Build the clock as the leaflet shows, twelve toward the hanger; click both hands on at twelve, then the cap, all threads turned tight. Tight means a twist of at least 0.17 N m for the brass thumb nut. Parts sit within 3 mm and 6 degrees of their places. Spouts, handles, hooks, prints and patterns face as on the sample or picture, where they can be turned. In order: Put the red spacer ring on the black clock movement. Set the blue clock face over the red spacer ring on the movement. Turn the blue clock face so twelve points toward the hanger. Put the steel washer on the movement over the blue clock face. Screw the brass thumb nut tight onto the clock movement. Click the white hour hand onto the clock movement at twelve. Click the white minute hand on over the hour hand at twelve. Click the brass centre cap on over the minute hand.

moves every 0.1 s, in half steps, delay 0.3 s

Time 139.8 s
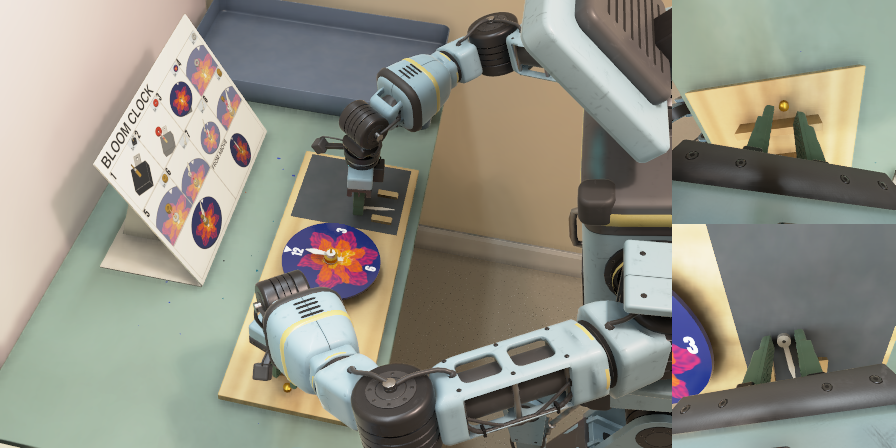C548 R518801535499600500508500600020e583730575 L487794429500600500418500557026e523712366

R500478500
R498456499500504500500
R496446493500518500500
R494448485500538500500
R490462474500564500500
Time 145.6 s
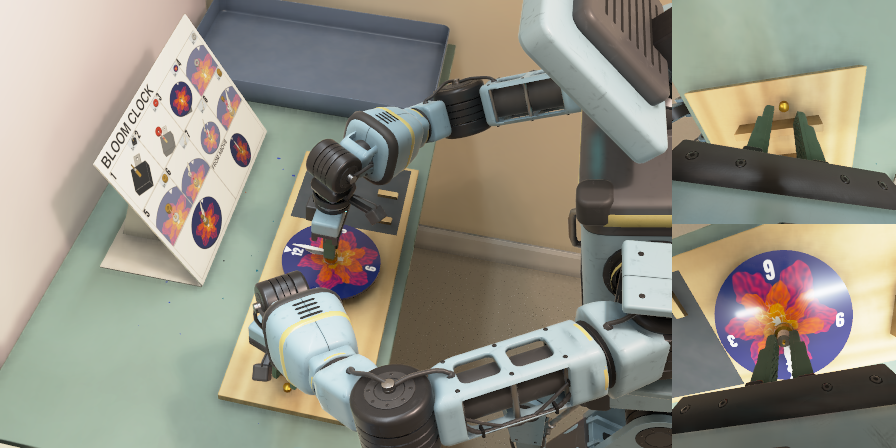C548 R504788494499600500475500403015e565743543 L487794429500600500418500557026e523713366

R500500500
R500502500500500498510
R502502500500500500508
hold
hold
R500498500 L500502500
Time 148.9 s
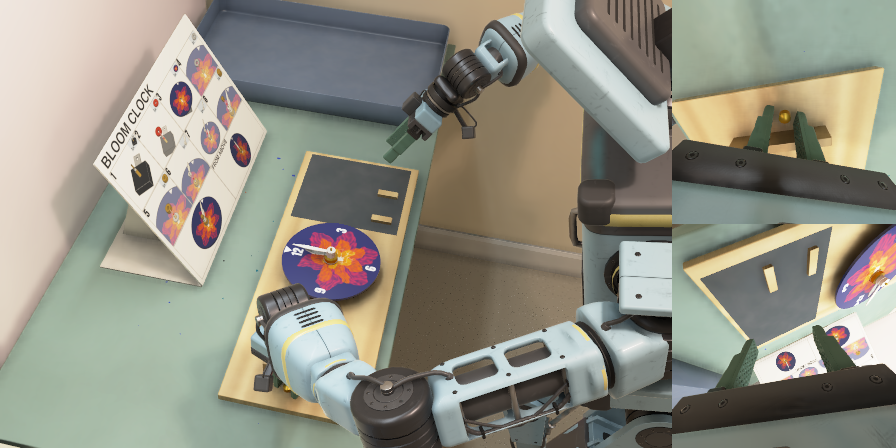C548 R532776550437576484486469406069e635721594 L488802429500600500419500558026e523717368

L499500502500500500474
hold
L500500500
hold
L500496498
L500478500e497482497
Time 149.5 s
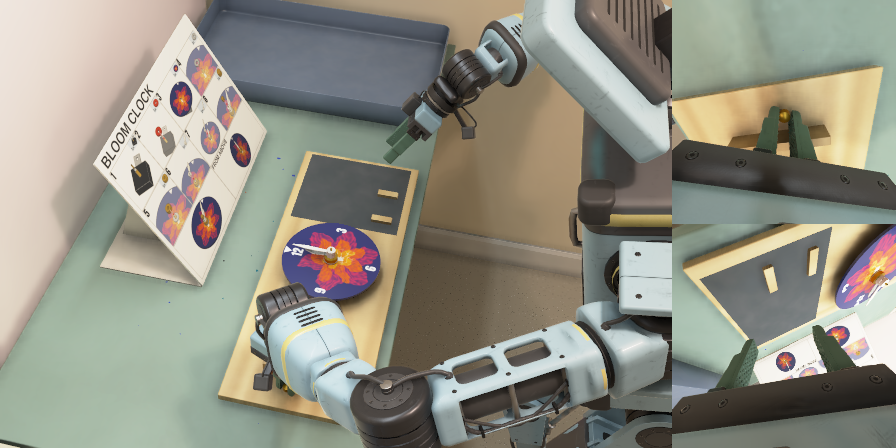C548 R532777550437576484486469406069e635721594 L488802430500600500419500558013e523717368

L501458504e496472493
L504446518e496472501
L511448537e493476514
L518460566e487484540
L525478589e484494563
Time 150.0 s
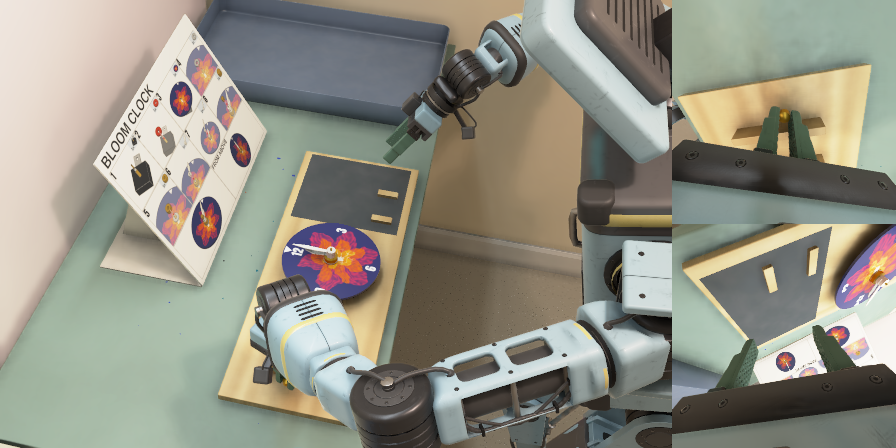C548 R532777550437576484486469406069e635721594 L488796430500600500419500558013e523713367

L527480598e486498573
L527480598e491498576
L527484596502498500500e494498579
R500500500 L525484599
L527486598
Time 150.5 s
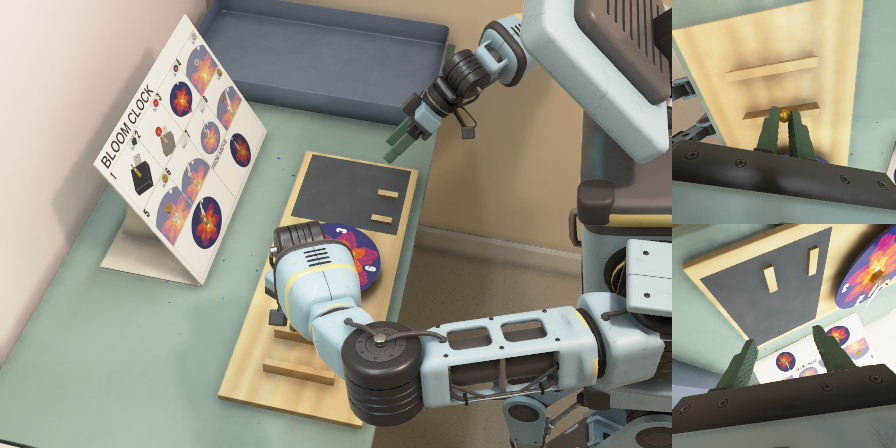C548 R532777550437576484486469406069e635721594 L494787451500600499419500558013e519710380

L529488598
L527490598
L527496596e522500593
L524502583
L517508564
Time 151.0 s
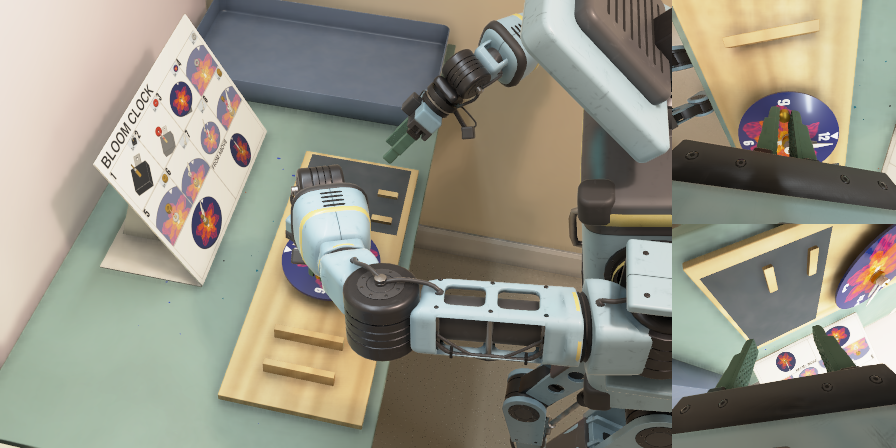C548 R532777550437576484486469406069e635721594 L501783478500600500418500558013e520710403

L510516533
L502514510
L498508499
L500504498
hold
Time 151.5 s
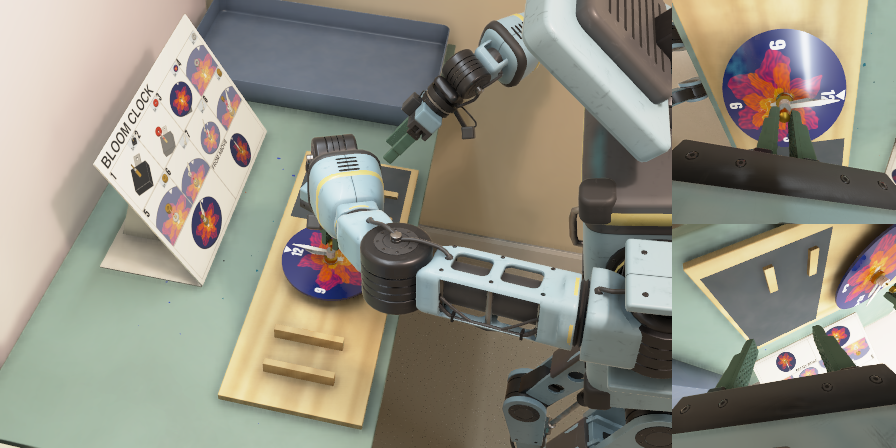C548 R532777550437576484486469406069e635721594 L506785495500600500418500557013e525712422

hold
L500502500498498500500
hold
L500504500
L500506500
L500508500
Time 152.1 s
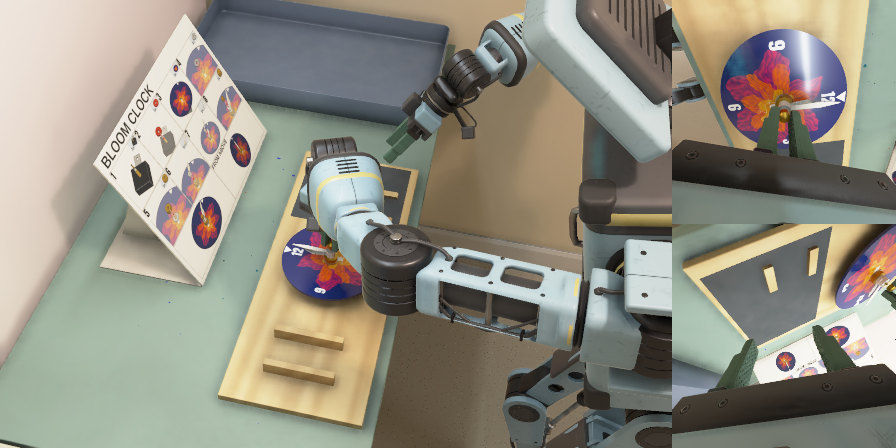C548 R532776550437576484486469406069e635721594 L506786495500600500418500557013e526713422

L500506500
L500506500
L500506500
hold
hold
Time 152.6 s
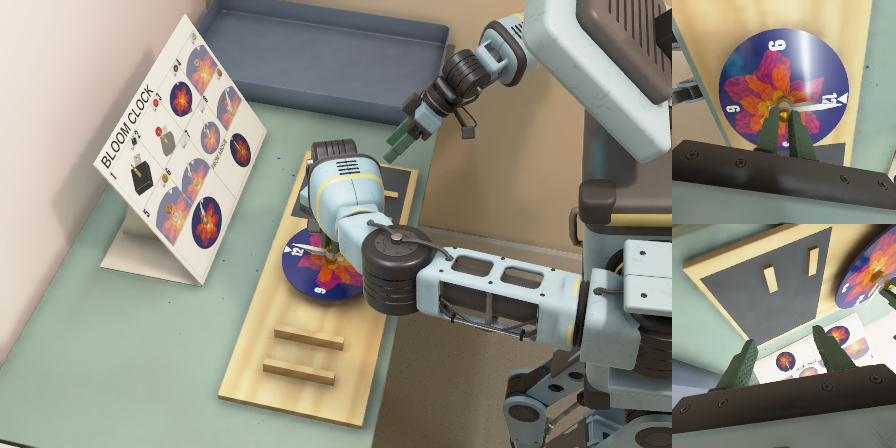C548 R532776550437576484486469406069e635721594 L506787495500600500418500557013e526714423

L500508500
L500514500
L500520500
L500526500
hold
hold
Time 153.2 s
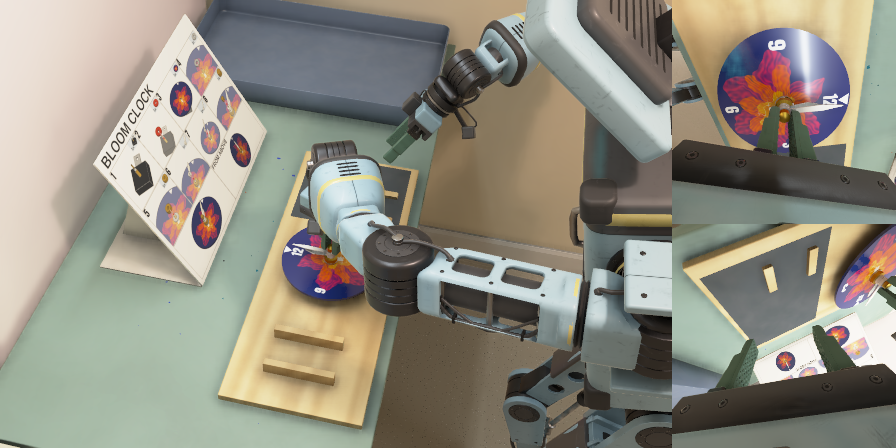C548 R532776550437576484486469406069e635721594 L506788495500600500418500557013e526714423

hold
hold
L500512498
L500500498
L500496500
